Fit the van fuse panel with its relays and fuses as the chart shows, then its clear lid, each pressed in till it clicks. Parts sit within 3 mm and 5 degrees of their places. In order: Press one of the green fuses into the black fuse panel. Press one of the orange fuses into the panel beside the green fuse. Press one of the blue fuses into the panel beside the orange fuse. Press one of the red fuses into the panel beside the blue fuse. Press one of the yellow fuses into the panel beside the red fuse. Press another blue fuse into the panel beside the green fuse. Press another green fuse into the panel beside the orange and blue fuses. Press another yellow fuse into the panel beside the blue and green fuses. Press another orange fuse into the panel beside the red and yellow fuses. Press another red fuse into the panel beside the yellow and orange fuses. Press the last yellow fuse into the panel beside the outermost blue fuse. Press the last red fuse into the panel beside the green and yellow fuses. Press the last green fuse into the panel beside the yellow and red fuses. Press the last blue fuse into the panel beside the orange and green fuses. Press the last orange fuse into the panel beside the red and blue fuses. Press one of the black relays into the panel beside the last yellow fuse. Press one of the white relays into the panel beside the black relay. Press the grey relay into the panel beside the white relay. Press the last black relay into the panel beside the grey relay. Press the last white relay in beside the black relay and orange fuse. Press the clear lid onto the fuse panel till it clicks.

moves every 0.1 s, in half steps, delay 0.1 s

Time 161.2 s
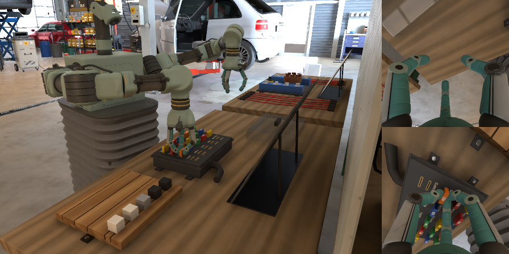C520 R494601471501600499414501551002t500488645i505506644m496506643e430539441 L548572582500600500452500412071t500543646i537478646m463478646e526534645

Rm535476458
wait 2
R496508499t500520488i478485481m521485482
R496500499t500499500i499500500m501500500
R496498499t500498500i501500500m499500500
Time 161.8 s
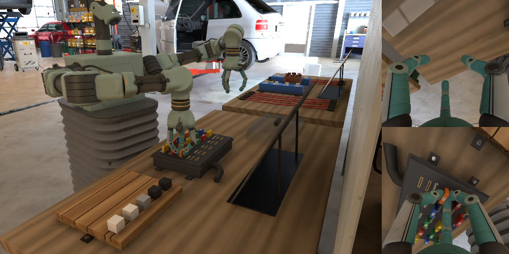C520 R494601471501600499414501551003t500488645i505506644m495507643e430539441 L548572582500600500452500412071t500543646i537478646m463478646e526534645

Rt500498500i502501500m498501500
R496496501t500498499i502501499m498501499
R496492501t500499500
R496480501t500499500
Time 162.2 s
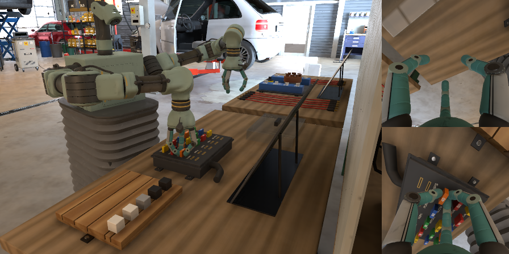C520 R494601471500600499414500551010t500484645i508508645m493509643e430539441 L548572582500600500452500412071t500543646i537478646m463478646e526534645

R496468499
R493452484
R489442466500498500500t500496500i506503501m494502501
R479450431t500489501i513506501m487505502
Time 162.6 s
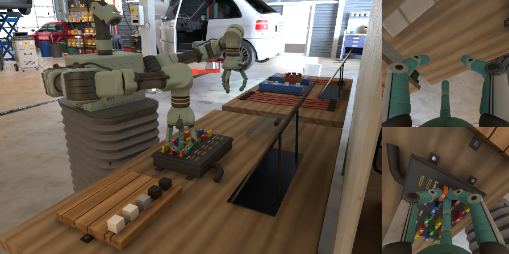C520 R494596470500600499414500551011t500483645i509509644m492509643e429535441 L548572582500600500452500412071t500543646i537478646m463478646e526534645

R471468397i513505502m487505503
R464486373500498500500t500494501i510503501m490503502
R461498364t500498501i506501501m494502501
R462504368500498500500m497501501
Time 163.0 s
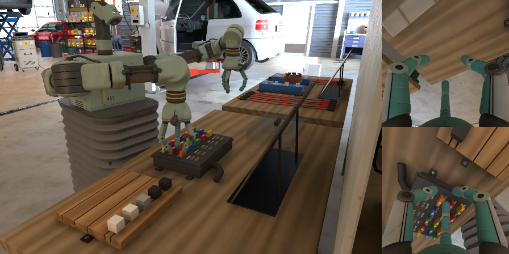C520 R490591455500600500413500550036t500473646i522514646m479513646e420532436 L548572582500600500452500412071t500543646i537478646m463478646e526534645

R464512378500498500500m498500501
R469520398
R475528418500498500500
R483532446
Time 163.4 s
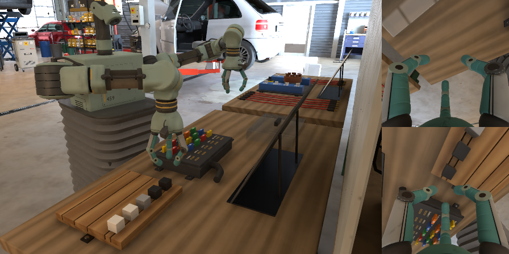C520 R485594437500600500413500549039t500473647i524514646m476514647e414534433 L548572582500600500452500412071t500543646i537478646m463478646e526535645

R489530469
hold
R496510496
hold
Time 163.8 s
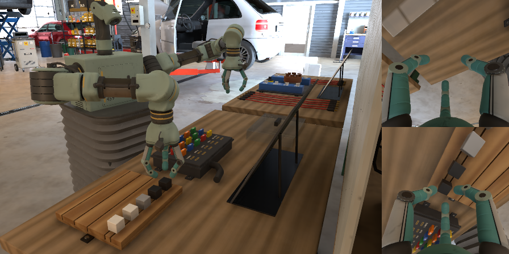C520 R483598432500600500413500548039t500473647i524514646m476514647e412536432 L548572582500600500452500412071t500543646i537478646m463478646e526535645

hold
hold
R497512500
R497526500
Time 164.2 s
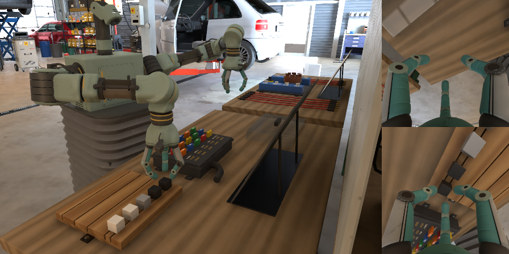C520 R483599431500600500413500549039t500473647i524514646m476514647e413536432 L548572582500600500452500412071t500543646i537478646m463478646e526535645

R496534501
R496534501t500504500i497498501m504498500
R496528501t500505500m505497500
R497518500t500505500i496498500m505497500
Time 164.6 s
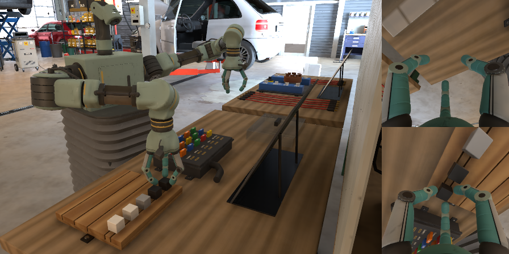C520 R483604432500600500413500549034t500476647i522513647m478512647e413540432 L548572582500600500452500412071t500543646i537478646m463478646e526535645

Rt500505500i495497500m505497500
R497504500t500507497i489494495m511494495
Rt500521489i472484482m528485482
Rt500531480i461478468m539479467
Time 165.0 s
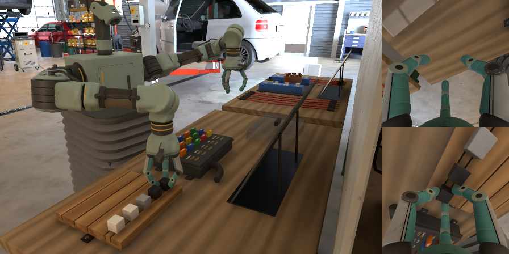C520 R483605432500600500413500549027t500480646i520510646m481510646e413541431 L548572582500600500452500412071t500543646i537478646m463478646e526535645

Rt500527483i465481473m535481472
Rt500526484m534482473
Rt500527484i464480472m536481472
R496496501t500528482i462479469m538480468
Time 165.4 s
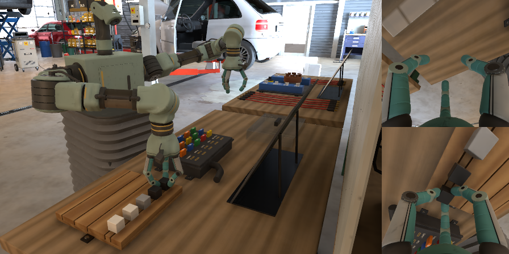C520 R483606431500600500413500549025t500481645i519510646m482510646e413541431 L548572582500600500452500412071t500543646i537478646m463478646e526535645

R496486501
R496470501
R497442503
R501418510t500529482i461479467m539479467
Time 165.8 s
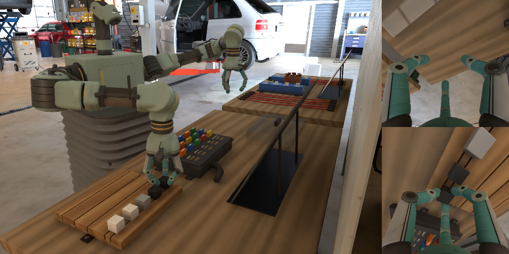C520 R483602432500600500413500549025t500482644i519510646m482510645e412539432 L548572582500600500452500412071t500543646i537478646m463478646e526535645

R517408534501500501500
R535414564
R553436594
R563458612501500501500
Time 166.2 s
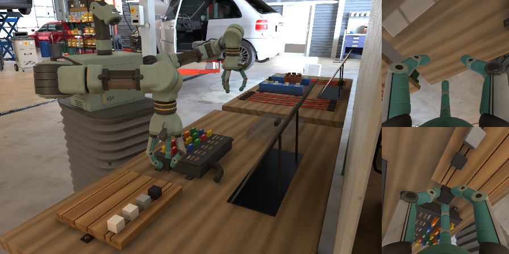C520 R488590439499600500413499548024t500482644i519510646m482510645e417531435 L548572582500600500452500412071t500543646i537478646m463478646e526535645

R567478622e590496554
R569488626503500503500e592502561
R567494628e594506567
R570494628e594506575
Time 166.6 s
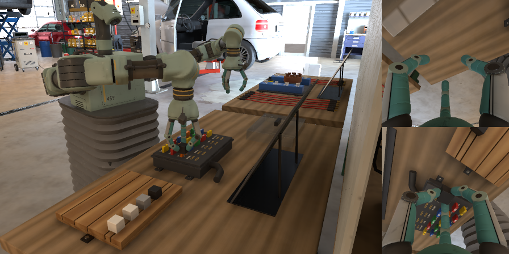C520 R499587458498600501413497548024t500482644i519510645m482510645e431530444 L548572582500600500452500412071t500543646i537478646m463478646e526534645

R569494629501500501500
R570496628t500528483i460480468m539480467
R569496629501498501500
R569494629
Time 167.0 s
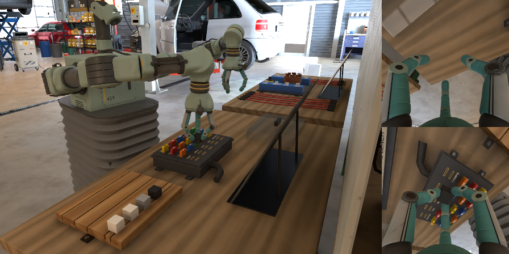C520 R511587477497600502413496548025t500482644i519511646m482510645e444530456 L548572582500600500452500412071t500543646i537478646m463478646e526534645

R569494629501500501500
R569494626501500501500
R565500622
R559506611501500501500
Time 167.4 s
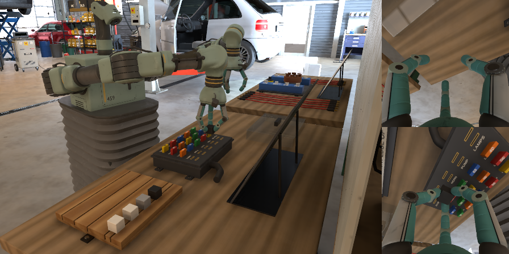C520 R522586496495600503413494548025t500482644i519511646m482510645e457530474 L548572582500600500452500412071t500543646i537478646m463478646e526534645

R545522588
R531536562
R517542537
R506536517
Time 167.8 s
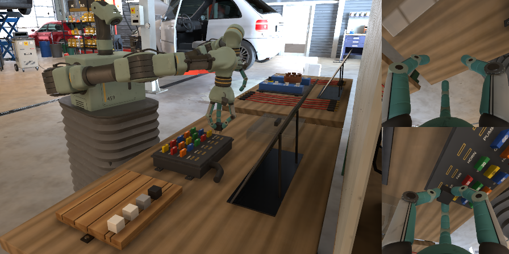C520 R529591508494600503413494548025t500482644i519511646m482510645e463534488 L548572582500600500452500412071t500543646i537478646m463478646e526534645

R500522506
hold
R496502501
hold
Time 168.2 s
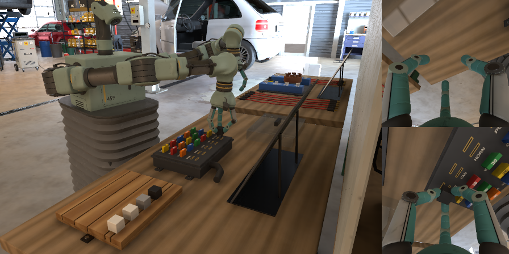C520 R529594509495600503413494548025t500482644i519511646m482510645e464536488 L548572582500600500452500412071t500543646i537478646m463478646e526534645

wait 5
Rt500527484i460481468m540481467
hold
hold
R493498499
R493502499
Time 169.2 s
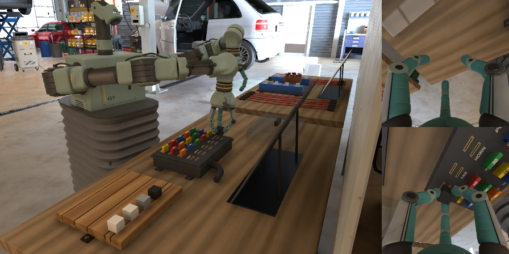C520 R529594509495600503413494548025t500482644i519511646m482510646e464536488 L548572582500600500452500412071t500543646i537478646m463478646e526534645

R494506500
R494510500501500501500
R494512500
R494514500
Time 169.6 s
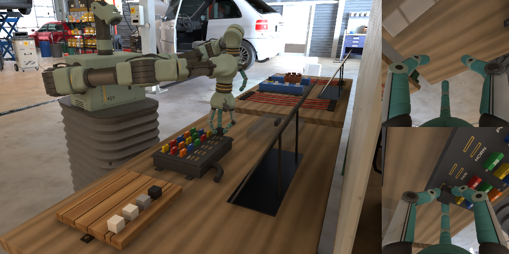C520 R529596509494600503413493548025t500482644i519511646m482510646e464537488 L548572582500600500452500412071t500543646i537478646m463478646e526534645

R494514500500500500500
R494514500t500526485
R494518500
R496522499
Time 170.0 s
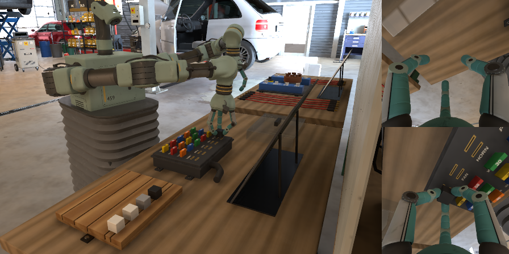C520 R529597509495600503413494548024t500482644i519511645m482510645e464538488 L548572582500600500452500412071t500543646i537478646m463478646e526534645

R496526499
R496526499
R494528500
R494532500t500527482i462478468m538478468
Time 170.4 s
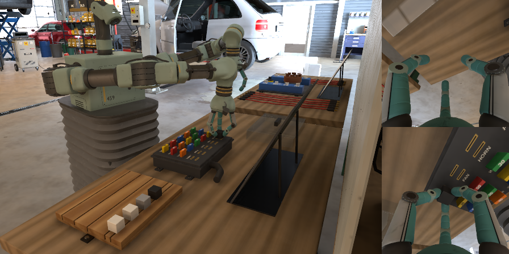C520 R529598509495600503413494548024t500482644i518511645m482510645e464539488 L547572582500600500452500412071t500543646i537478646m463478646e526534645

R496532499
R496526499
Rt500529481i460476465m541478464
Rt500531479i459476462m542477461
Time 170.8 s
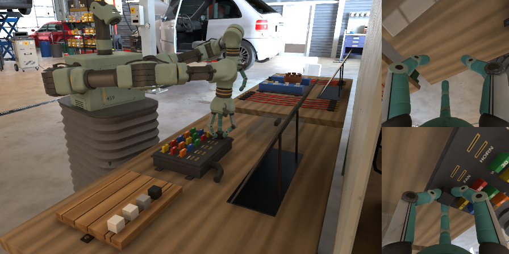C520 R529599509495600503413494548023t500483643i518511645m481509645e464540488 L548572582500600500452500412071t500543646i537478646m463478646e526534645

Rt500531478i458475460m543477459
Rt500530479i458477461m543478460
hold
R492516500t500518490i473485482m528485482
R492504500t500502499i497498499m503498499
R492498500t500499500i501501500m499500500
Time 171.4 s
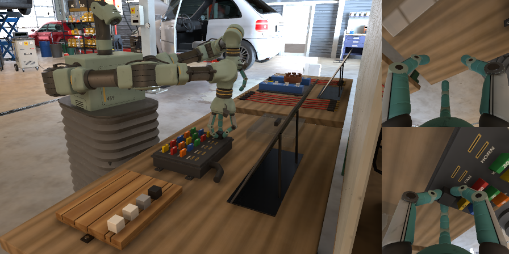C520 R530600509495600503413494548022t500484642i519509645m481508645e464540488 L548572582500600500452500412071t500543646i537478646m463478646e526534645

Rt500498500i502502500m499501500
Rt500498500m500502500
R493494501m500501500
R493488501m501501500
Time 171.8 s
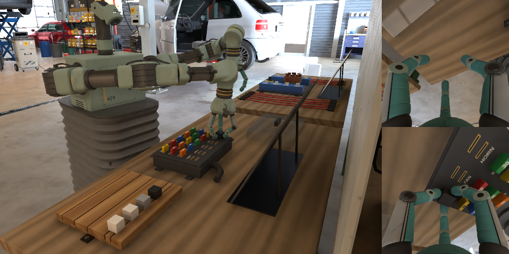C520 R529600509494600503413493548028t500481642i521510645m478509645e464540488 L548572582500600500452500412071t500543646i537478646m463478646e526534645

R494476500
R492460494m501501499
R483442480
R469438455499500499500t500501499m502501499
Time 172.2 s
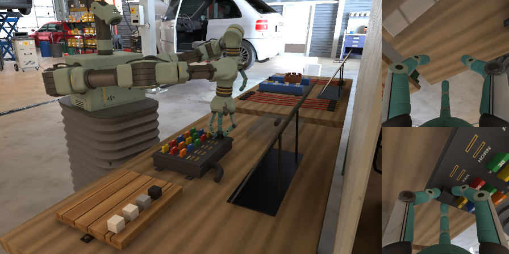C520 R529597508494600503413493548029t500480642i521511645m477510646e464537487 L548572582500600500452500412071t500543646i537478646m463478646e526534645

R449452421t500501500i501500500m501501500
R434472391t500497502i502502501m499502501e445484385
R423488374500500497500t500494503m497502501e437496371
R419496367t500493503i502502501m497502501
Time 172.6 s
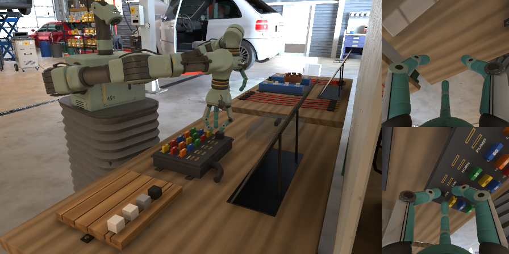C520 R522590497495600503412494548031t500479643i522511645m478511645e456532471 L548572582500600500452500412071t500543646i537478646m463478646e526534645

R419500367t500495502i502502501m498502501
R419502367499500499500t500497502
R419502367t500498501
R420502365499500499500
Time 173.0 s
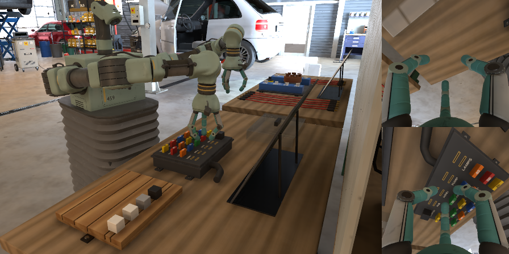C520 R510590476496600502412496548039t500473646i524513646m476513646e442532453 L548572582500600500452500412071t500543646i537478646m463478646e526534645

R419502364499500499500
R419502364
R419502364499500499500
R420500365
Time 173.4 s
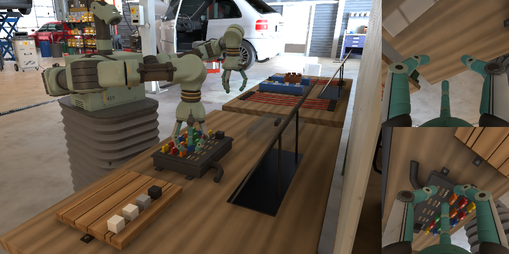C520 R498591455497600502412497548039t500472646i524514646m476513647e428532441 L548572582500600500452500412071t500543646i537478646m463478646e526534645

R419502367499500499500
R419502367
R419502367499500499500
R420502365499500499500
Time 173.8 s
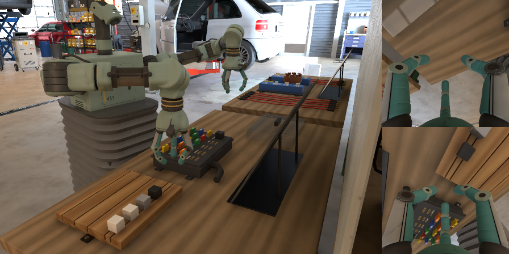C520 R486591435498600501412498548039t500472646i524514646m476513647e415532434 L548572582500600500452500412071t500543646i537478646m463478646e526534645

R420502365
R421504367497500497500
R424506375
R433512389
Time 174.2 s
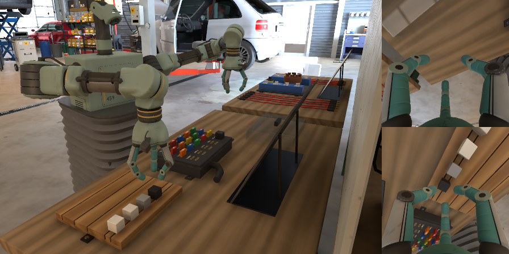C520 R474592414499600501412499548039t500472646i524514646m476513647e404532430 L548572582500600500452500412071t500543646i537478646m463478646e526535645

R442520408
R458528432
R472530457499500499500
R485526479
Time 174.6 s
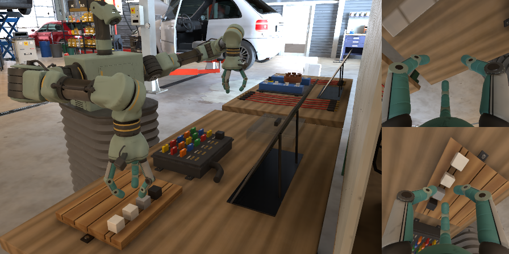C520 R466595400500600500412499548039t500472646i524514646m476513647e401535428 L548572582500600500452500412071t500543646i537478646m463478646e526535645

hold
hold
R497502500
hold
